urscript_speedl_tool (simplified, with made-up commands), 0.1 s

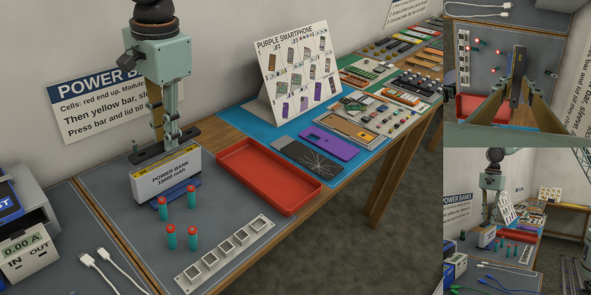R -117 439 604, 0 100 0, -66 0 75, 28. Camera 597, 2 61 79, 100 -3 0

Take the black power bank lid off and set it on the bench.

speedl(in_tool([-0.143, 0.142, 0.099, 0.00, -0.01, 0.52]), a=5)
rq_move(254)
